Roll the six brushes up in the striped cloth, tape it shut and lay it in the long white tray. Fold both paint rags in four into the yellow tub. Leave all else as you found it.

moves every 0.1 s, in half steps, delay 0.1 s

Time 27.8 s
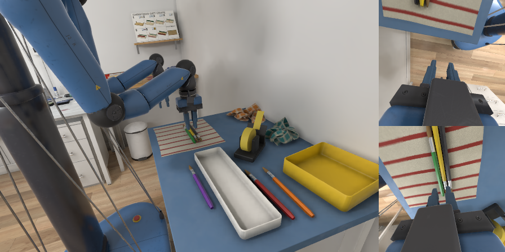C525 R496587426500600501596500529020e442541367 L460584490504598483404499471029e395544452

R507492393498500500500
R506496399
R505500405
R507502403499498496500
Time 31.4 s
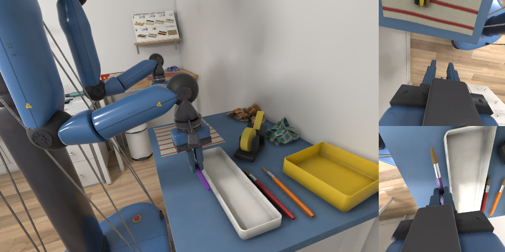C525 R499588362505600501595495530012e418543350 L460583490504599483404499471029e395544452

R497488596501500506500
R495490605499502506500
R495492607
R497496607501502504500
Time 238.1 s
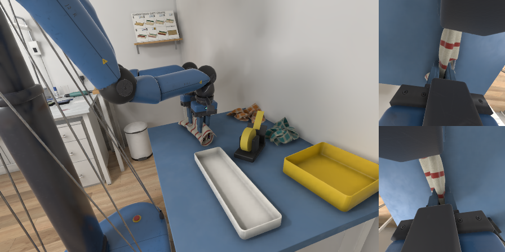C525 R507593431489599510593507536017e453526373 L497594455498599484407493464017e419531457

hold
hold
hold
hold
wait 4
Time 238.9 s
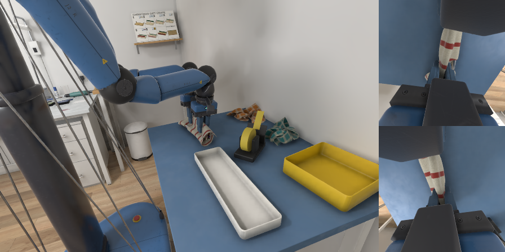C525 R507593431489599510593507536017e453526373 L497594455498599484407493464017e419531457

hold
hold
hold
hold
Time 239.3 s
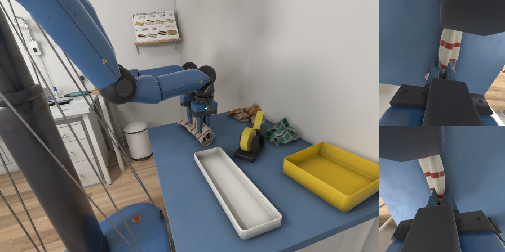C525 R507593431489599510593507536017e453526373 L497594455498599484407493464017e419531457

hold
hold
hold
hold
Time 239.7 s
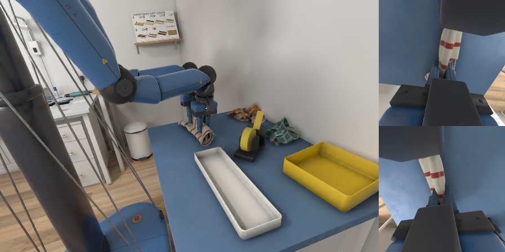C525 R507593431489599510593507536017e453526373 L497594455498599484407493464017e419531457

hold
hold
hold
hold
hold
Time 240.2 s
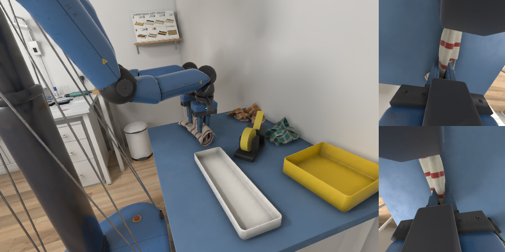C525 R507593431489599510593507536017e453526373 L497594455498599484407493464017e419531457

hold
hold
hold
hold
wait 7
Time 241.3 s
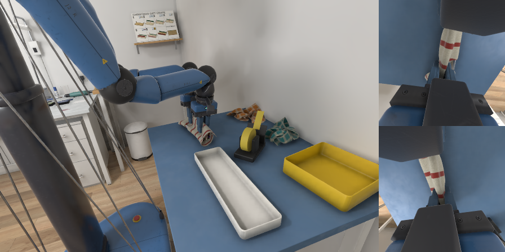C525 R507593431489599510593507536017e453526373 L497594455498599484407493464017e419531457

hold
hold
hold
hold
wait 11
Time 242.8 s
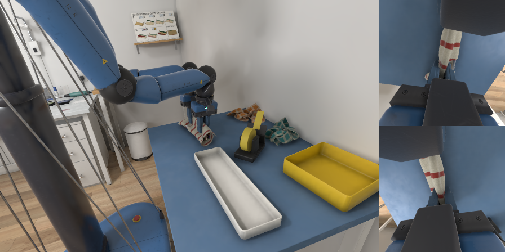C525 R507593431489599510593507536017e453526373 L497594455498599484407493464017e419531457

hold
hold
hold
hold
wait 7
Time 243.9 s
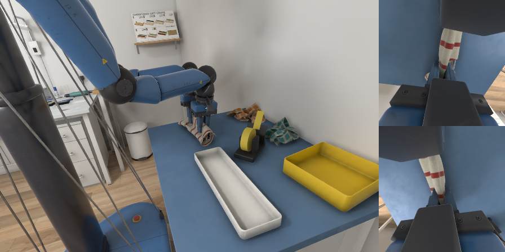C525 R507593431488599510593507536017e453526373 L497594455498599484407493464017e419531457

hold
hold
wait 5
R498500500
R498502498 L500502498
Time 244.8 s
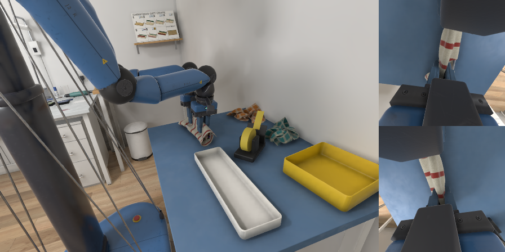C525 R507593431488599510593507536017e453526373 L497594455498599484407493464017e419531457

R498506498 L498504498500500500510
R496506499 L498506498500500500505
R496506501 L498506500500500500513
R498504500 L500504500
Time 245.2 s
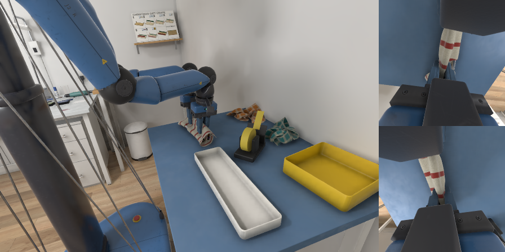C525 R506594430488599510593507536017e452526373 L497595455498599484407493464017e418531457

R500502500 L500502500500498500523
hold
R500500500
hold
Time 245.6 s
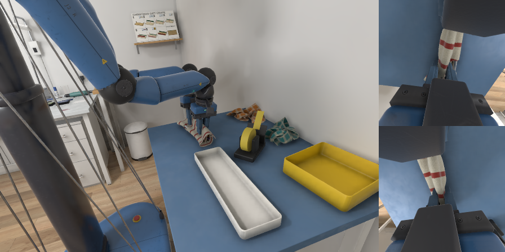C525 R506595430488599510593507537017e453526373 L497595455498599484407493464022e418531457

hold
hold
L500500500500500500506
hold
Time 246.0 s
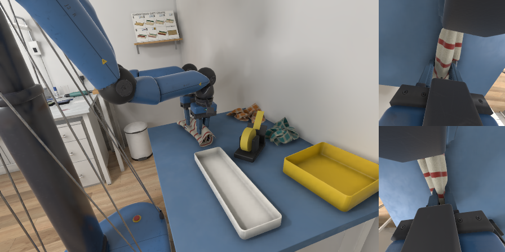C525 R506595430488599510593507537017e453526373 L497595455498599484407493464040e418531457

hold
hold
L500488498
L500478498502500498500
L498476500
